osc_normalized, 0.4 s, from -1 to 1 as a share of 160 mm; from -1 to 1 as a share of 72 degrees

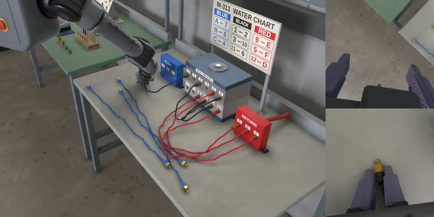R 597 -168 801, 55 45 -70, 63 -78 0, 18. L 535 396 1439, 0 0 -100, 0 -100 0, 94. Base. Camera -764 -975 1771, 72 36 -59, 44 -90 -1

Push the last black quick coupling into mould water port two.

[-0.078, -0.242, 0.481, -0.003, 0.003, -0.058, 1.00, 0.000, 0.000, 0.000, 0.000, 0.000, 0.000, -1.00, 0.000, 0.000, 0.000]
